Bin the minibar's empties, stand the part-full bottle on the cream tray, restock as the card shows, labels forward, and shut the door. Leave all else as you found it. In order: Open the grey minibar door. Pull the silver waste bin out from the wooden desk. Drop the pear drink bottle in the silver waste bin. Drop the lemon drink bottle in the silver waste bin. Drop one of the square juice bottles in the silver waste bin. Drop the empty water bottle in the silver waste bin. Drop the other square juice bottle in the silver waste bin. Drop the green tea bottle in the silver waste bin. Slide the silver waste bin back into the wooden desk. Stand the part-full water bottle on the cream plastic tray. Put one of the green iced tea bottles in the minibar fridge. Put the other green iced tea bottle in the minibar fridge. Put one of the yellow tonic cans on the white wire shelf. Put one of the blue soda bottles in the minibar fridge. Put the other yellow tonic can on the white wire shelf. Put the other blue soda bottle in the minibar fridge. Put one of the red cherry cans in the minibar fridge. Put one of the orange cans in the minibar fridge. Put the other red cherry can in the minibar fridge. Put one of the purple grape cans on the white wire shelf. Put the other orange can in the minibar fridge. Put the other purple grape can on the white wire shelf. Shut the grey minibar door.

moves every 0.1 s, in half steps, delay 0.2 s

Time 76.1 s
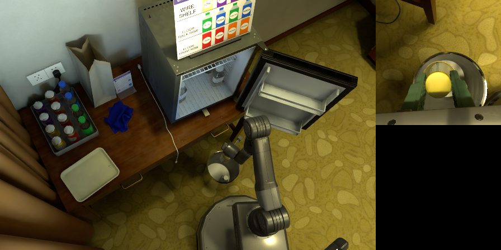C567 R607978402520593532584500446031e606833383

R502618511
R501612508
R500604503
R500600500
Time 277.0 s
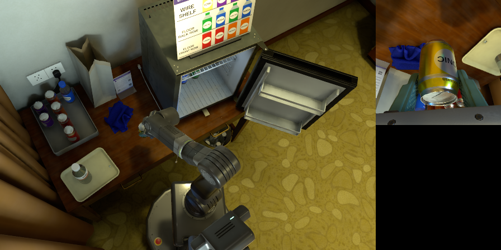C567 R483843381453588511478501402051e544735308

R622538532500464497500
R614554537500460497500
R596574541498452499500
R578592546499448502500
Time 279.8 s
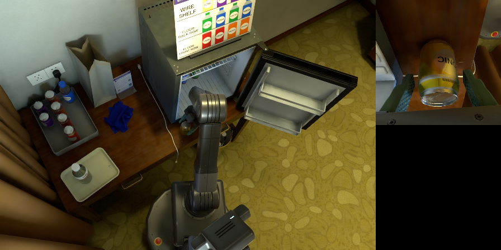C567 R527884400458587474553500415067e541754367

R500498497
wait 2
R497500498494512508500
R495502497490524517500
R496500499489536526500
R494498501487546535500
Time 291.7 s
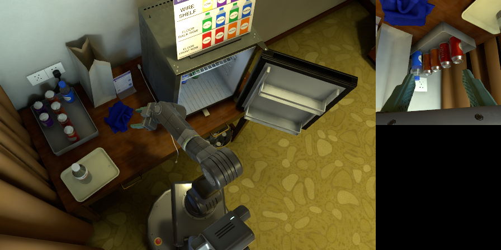C567 R461828386431571517476500403066e542735310

R365506493495510477500
R367506497493512478500
R370506503493514478500
R374508519494518481500
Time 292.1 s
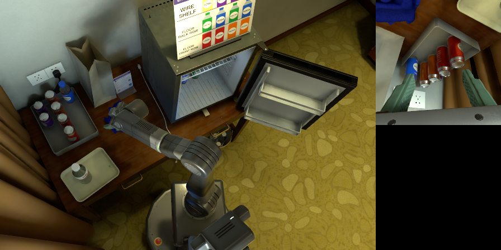C567 R432830385447583517469500405066e524738319

R378508534493522485500
R386508554494528491500
R396508574496534495500
R411508594500540500500
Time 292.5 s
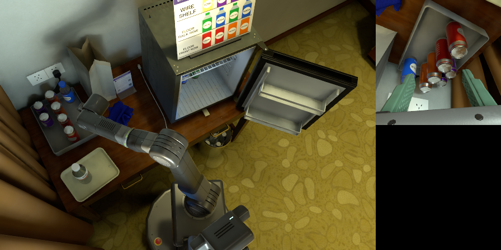C567 R405832393461590521453500412066e499748329

R427506610504544505500
R435506619507546507500
R442508620509544509500
R449522606507536507500
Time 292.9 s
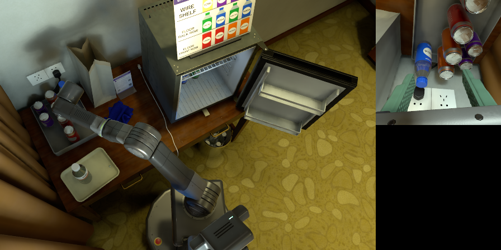C567 R388834415469589533428500431066e478765341

R459536586505524506500
R474542558503512502500
R485538531502504501500
R495520511
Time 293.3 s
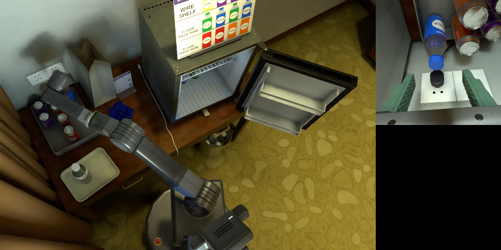C567 R378842434474587541416500446066e465786351

R499506502
R502498497502500501500
hold
hold
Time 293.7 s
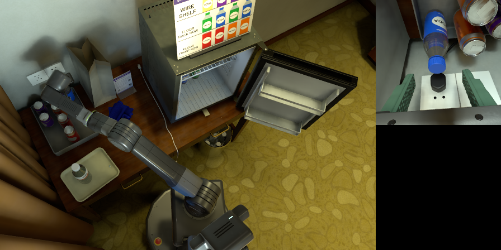C567 R377845436473587542415500447066e464789352

R503496500
hold
R504496501
R506496499
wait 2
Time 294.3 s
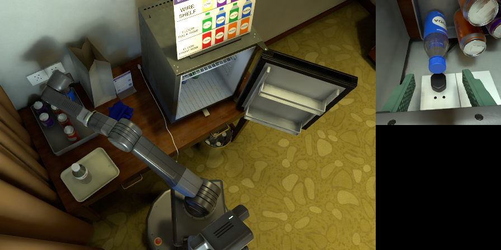C567 R377845436473587542415500447066e464788352

hold
R497516508500500500482
R493534517
R489546522
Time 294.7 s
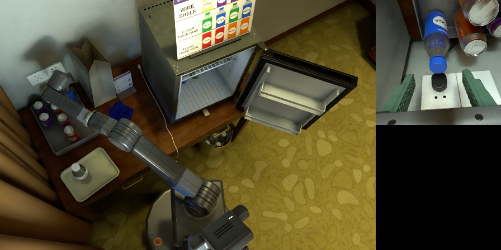C567 R377846436473587542416500447066e464790353

R488544521
R490540517
R494530513
R497514505
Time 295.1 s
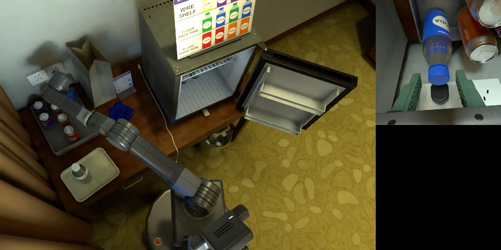C567 R374856441474587542415500447048e460800357

R500502500
hold
hold
hold
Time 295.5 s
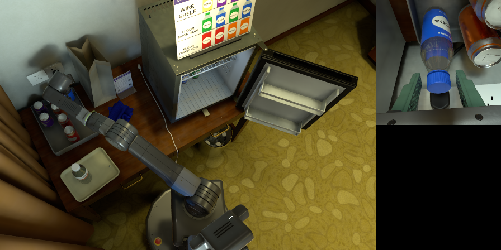C567 R374858442473587542415500447048e459803357

hold
R502498497
hold
hold
R502498497500500500475
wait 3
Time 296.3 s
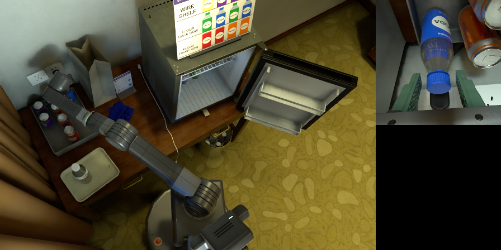C567 R374858442473587542415500447048e459802357

hold
hold
hold
hold
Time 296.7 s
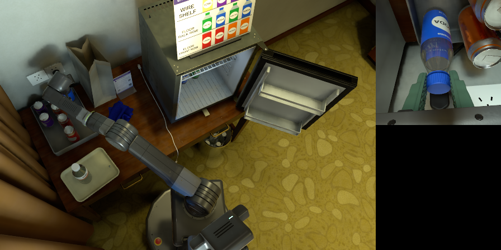C567 R374858442473587542415500447030e459802357

R508484489
R516470477
R526454460
R537448445
R538436443
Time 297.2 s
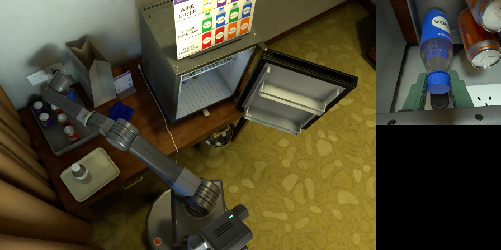C567 R375855439473587542415500447030e463793354

R539432445
R550444430502496501500
R565462411502494501500
R581472400502494501500
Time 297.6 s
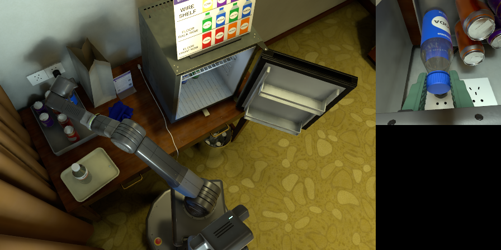C567 R383843427473587542416500446030e473772344

R585478398500492500500
R594482405498488499500
R605488415498484499500
R616492430498478499500
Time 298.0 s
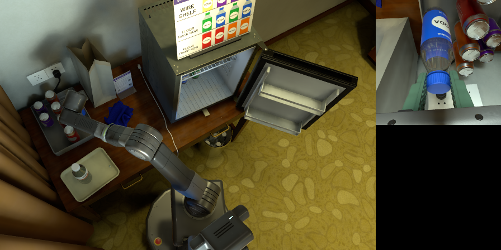C567 R400837406470586542419500441030e492752331

R622494442498474499500
R626496454500472497500
R630500462498470496500
R631502471498468496500
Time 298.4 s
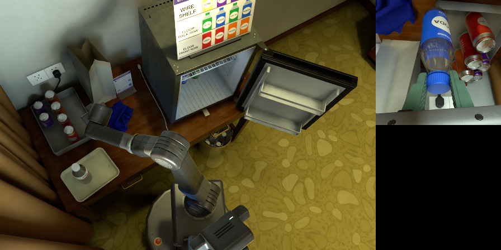C567 R425836391463586535430499428030e515740321

R631502475498468496500
R631504478498466496500
R633504479500466497500
R632504483500464497500
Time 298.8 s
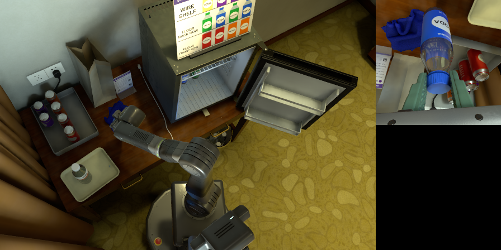C567 R453837385458587525449500414030e535735314

R630506489500462497500
R626508501500462497500
R624510512498460499500
R624514526500456500500
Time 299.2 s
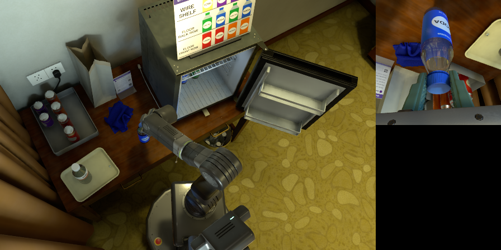C567 R481838381454588512474500403030e546735306

R620518541502452501500
R616520558500450503500
R607524566499450504500
R592534563498456503500
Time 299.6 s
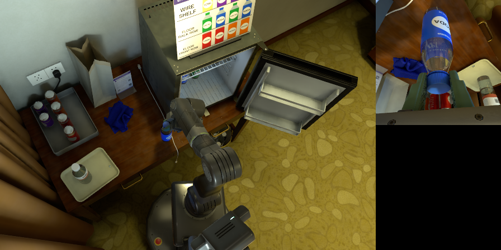C567 R508842387452588497507500400030e543735317

R573542549499464502500
R542552530502478501500
R518556513
R505544503500498500500
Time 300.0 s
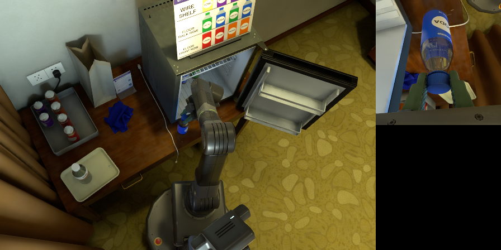C567 R525850399453587482536500407030e544740339

R502526501
R500512500
hold
hold
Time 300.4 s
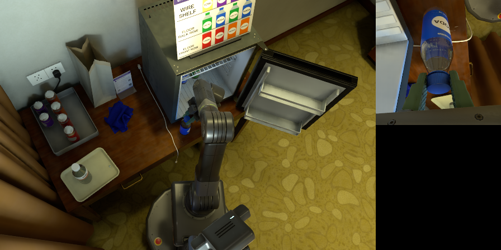C567 R527859400454587481538500407030e543742345

R500500497500500500518
hold
hold
hold
hold
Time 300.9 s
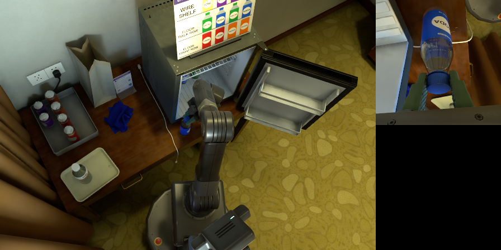C567 R527859400454587481538500407044e543742345

hold
hold
hold
hold
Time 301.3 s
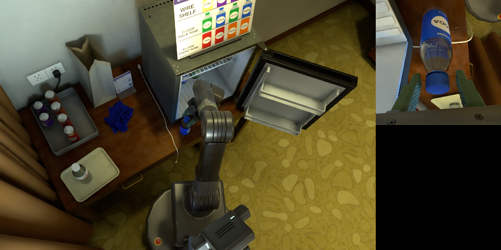C567 R526859400454587481538500407048e543742345

R500500500
R497500500
hold
hold
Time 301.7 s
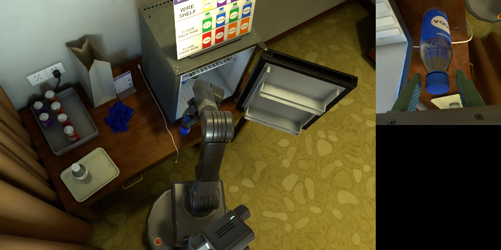C567 R526859400454587481538500407048e543742345

hold
R498498499496510509500
R497498498493520520500
R496498499491530530500
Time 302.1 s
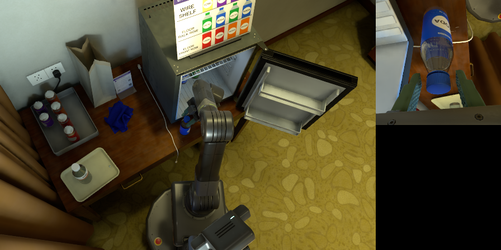C567 R526859400453586481537500407048e544742346

R494498501489538539500
R494496501493542544500
R493496503496544547500
R495494504501546547500
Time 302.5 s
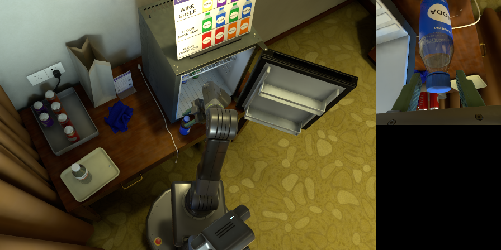C567 R525859400430571490513500401048e551744350

R497494505505546548500
R498492506508544547500
R498494506512544545500
R501494506514542542500
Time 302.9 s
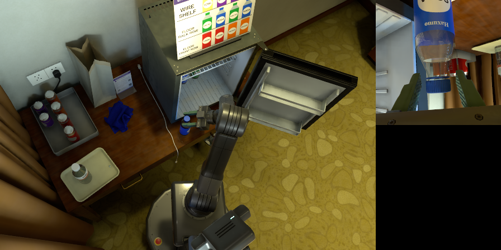C567 R524858401411541519479500402048e562748356

R502494504516538536500
R502494504513528526500
R502496501510520517500
R500498500506510509500
